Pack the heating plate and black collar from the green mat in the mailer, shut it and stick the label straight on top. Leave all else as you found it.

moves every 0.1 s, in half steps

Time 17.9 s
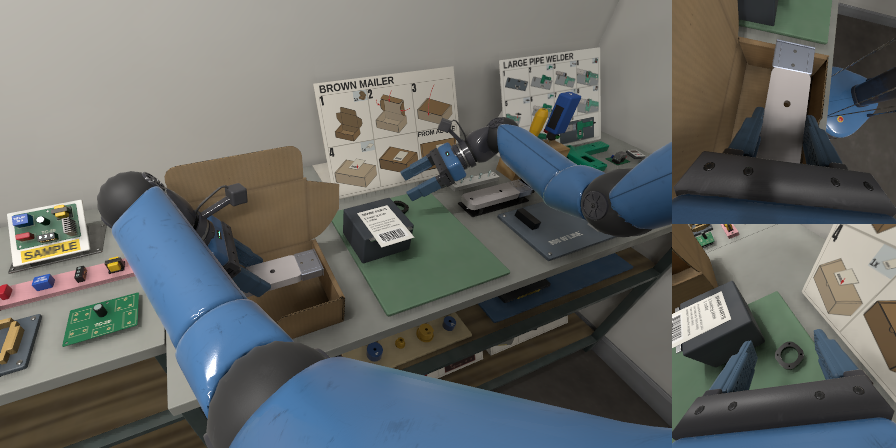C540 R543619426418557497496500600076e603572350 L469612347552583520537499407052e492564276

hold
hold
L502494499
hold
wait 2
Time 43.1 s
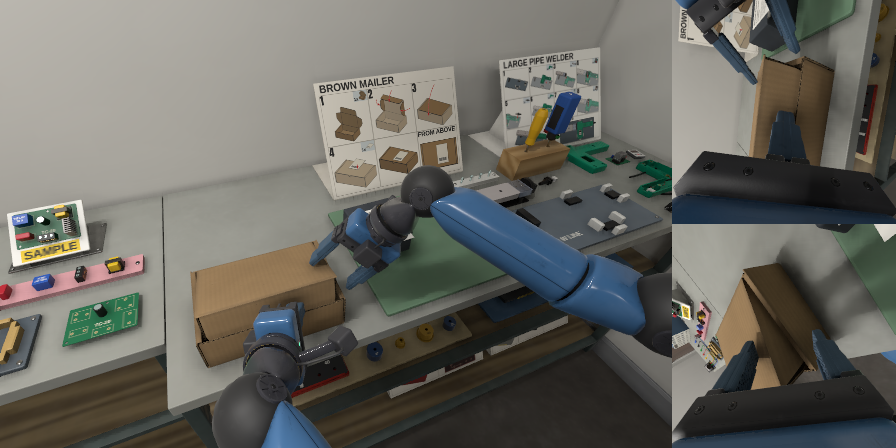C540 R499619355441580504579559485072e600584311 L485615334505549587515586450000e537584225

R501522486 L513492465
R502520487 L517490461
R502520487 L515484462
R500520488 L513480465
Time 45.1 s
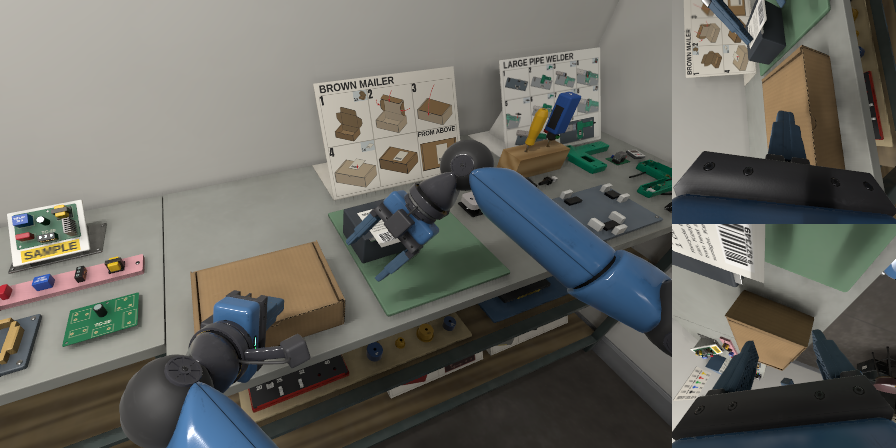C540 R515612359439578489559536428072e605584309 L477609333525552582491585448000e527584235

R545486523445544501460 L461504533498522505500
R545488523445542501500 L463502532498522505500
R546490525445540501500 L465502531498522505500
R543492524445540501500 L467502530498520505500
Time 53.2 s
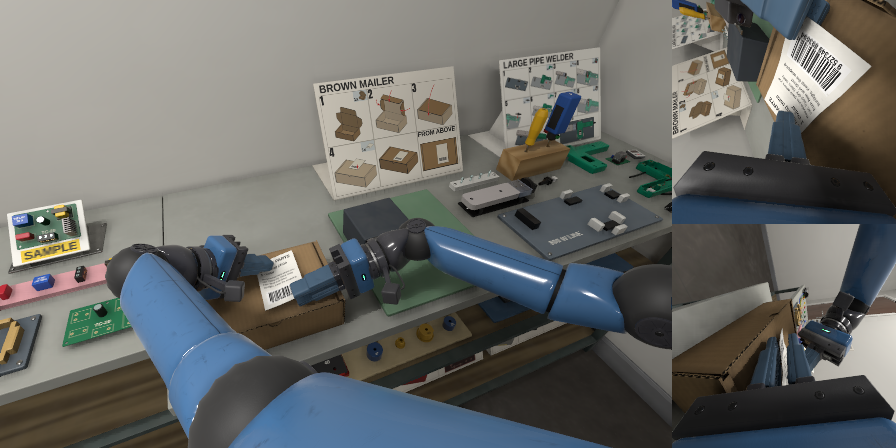C540 R483616341409525466477403491014e598583314 L469619362557556560461583460000e489564273

R508494502
R515498506
R525498516
R532498523499498498496
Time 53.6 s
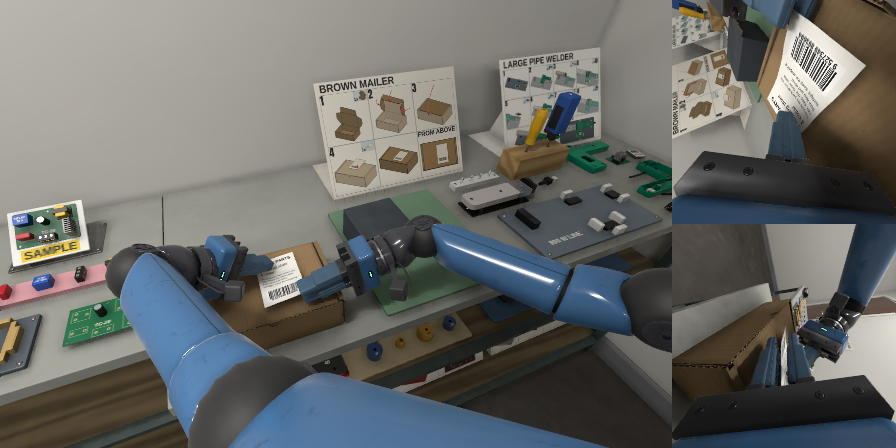C540 R487615342409525466477403491014e600583313 L469619362557556560461583460000e489564273

R515496531504498486500
R493498536510500474492
R474496540513500463500
R463498540515500457495
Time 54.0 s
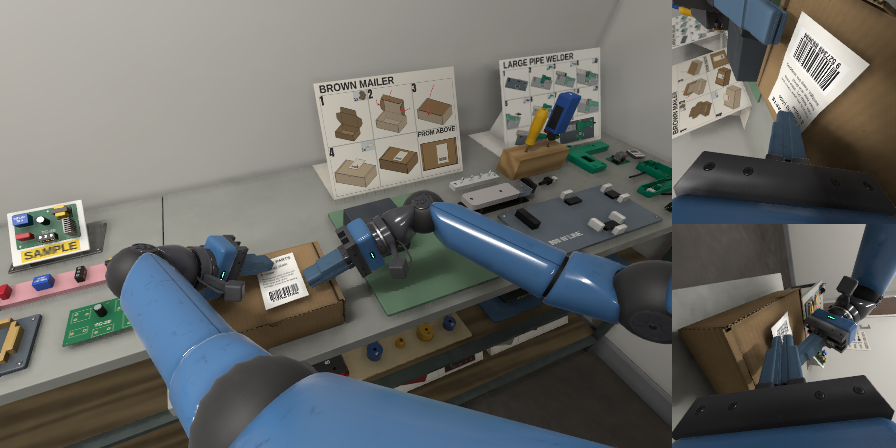C540 R487615349416543467460410484002e596582317 L469619362557556560460583460000e489564273

R453502538513502465500
R451512532510502476500
R455520523505500488500
R465524515
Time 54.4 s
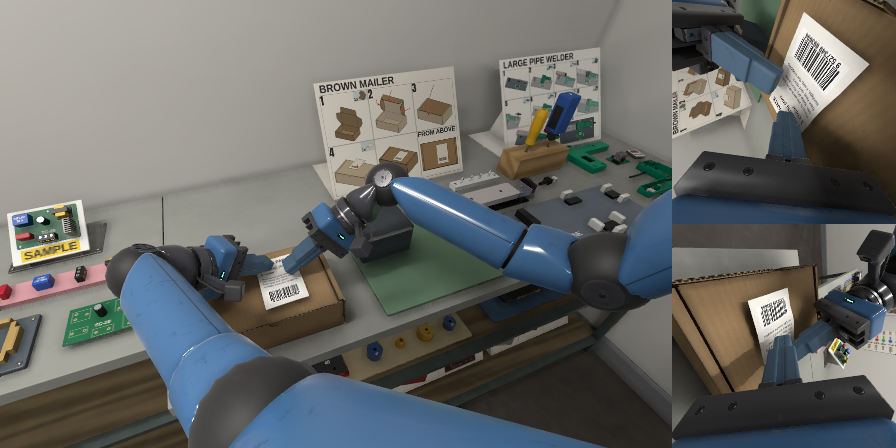C540 R477617356425560471444420478000e584578324 L469619362557556560461583460000e489564273

R481524506
R495518498
R505512488
R509512474
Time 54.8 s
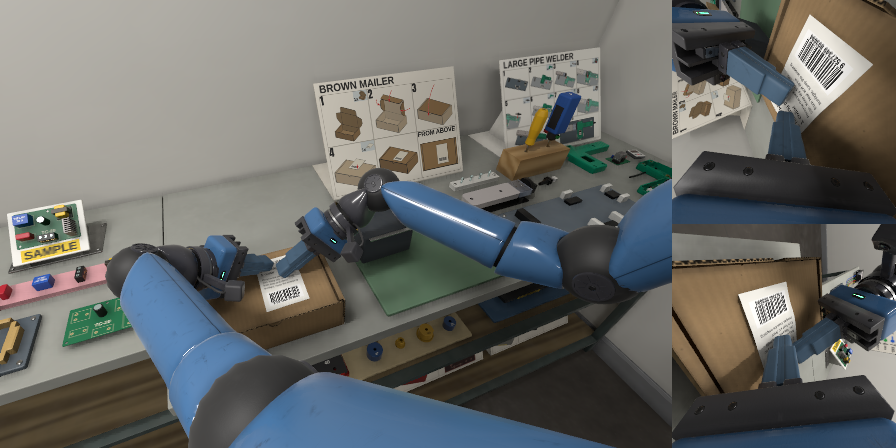C540 R475619356425560472445420478000e583578325 L469619362557556560460583460000e489564273

R515512462
R517512453
R518512451
R516510452498498497500
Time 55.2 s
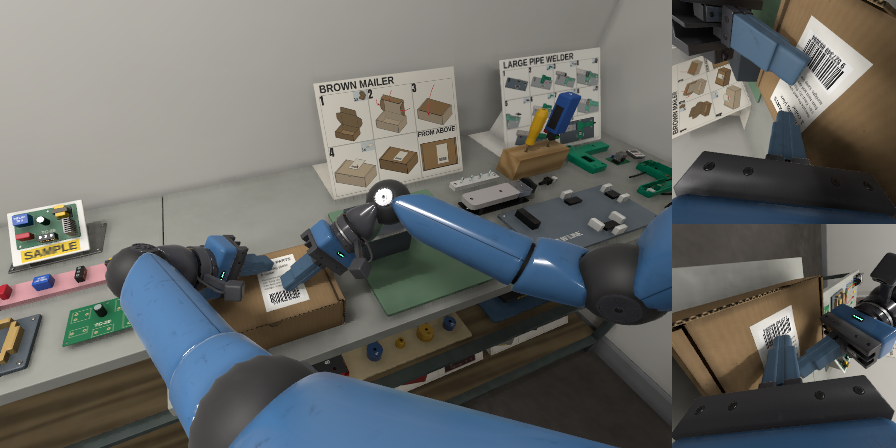C540 R478620348424560473445420478000e588580319 L469619362557556560460583460000e489564273

R516510454
R514510460
R508510473
R504510486
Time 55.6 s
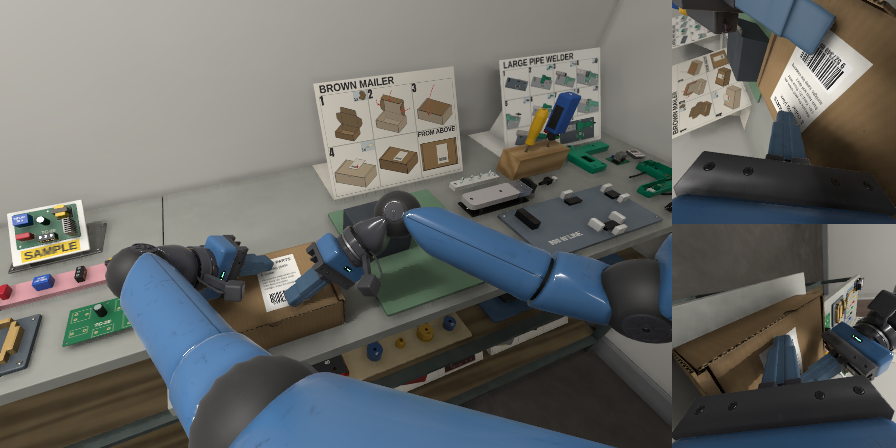C540 R481620341425560473444420478000e593582315 L469619362557556560460583460000e489564273

hold
hold
R502486496 L499496498
R507466496496498498540 L495474496497500502540
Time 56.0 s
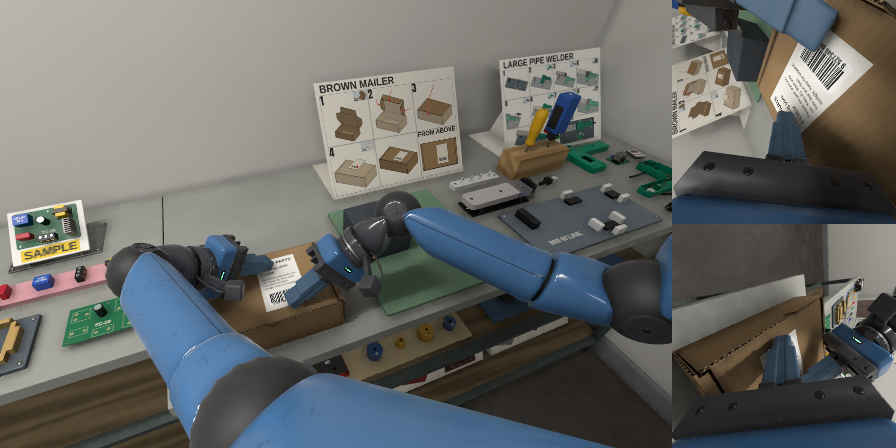C540 R481619340425560472444420478000e593582315 L469619362557557559460582459000e490564273

R516450496498498501540 L489452488498498501540
R532444491501500502540 L481444474500494500540
R556442482499500503540 L468444451502490499540
R577444473498498505540 L458446434502486499540
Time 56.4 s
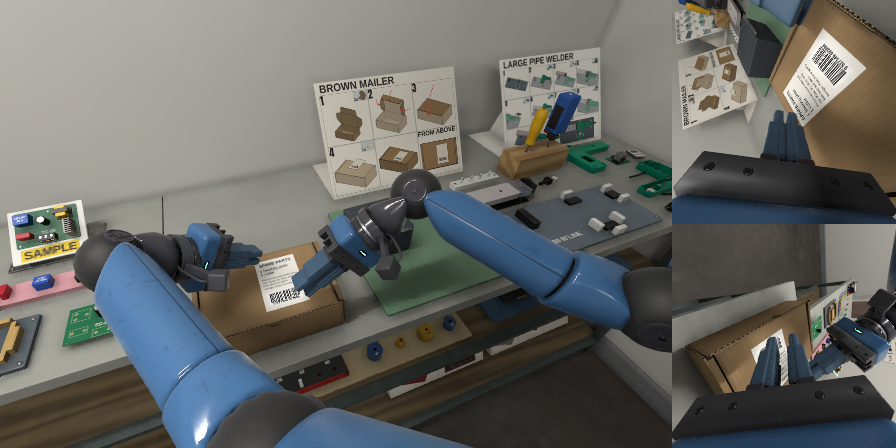C540 R489607339425560472445420478022e599583312 L464608356554557562462582457012e492569267

R583452469498498505540 L453452425502482499540
R579460469498500504534 L454460427502480499540
R562470476498500504500 L463470443501484497529
R542480485 L476480461501490497500
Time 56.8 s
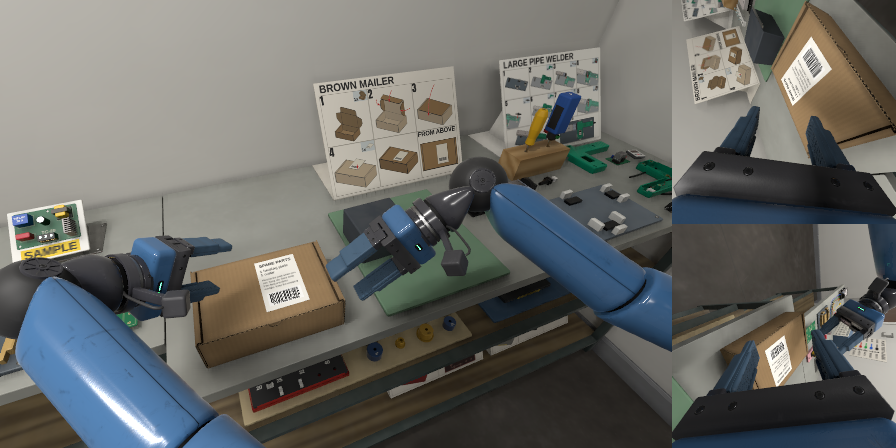C540 R506598333423557471447418479070e612584303 L455599341545556569469583453069e494573256

R521492493498500501500 L487492482
L495500496500498500500
hold
L500500500
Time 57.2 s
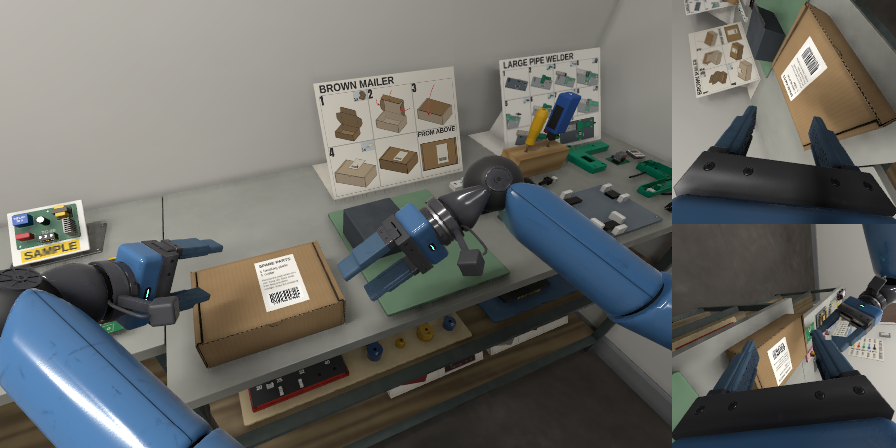C540 R508597332423556470448417480070e614584301 L453598338544556570470583453070e495574255

hold
hold
hold
hold
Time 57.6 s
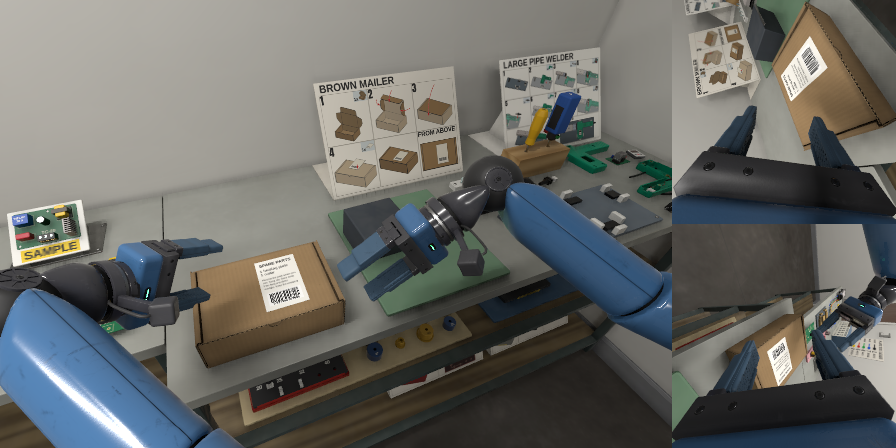C540 R508597332423556470448417480070e614584301 L453598338544556570470583453070e495574255

hold
hold
hold
hold
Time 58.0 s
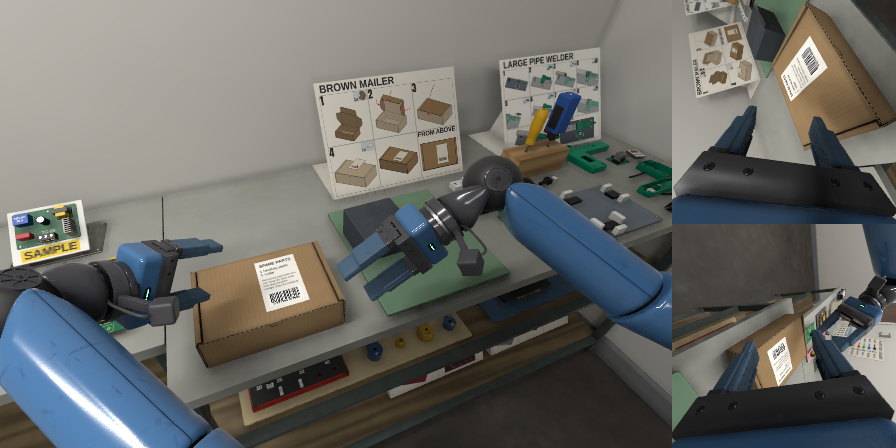C540 R508597332423556470448417480070e614584301 L453598338544556570470583453070e495574255

hold
hold
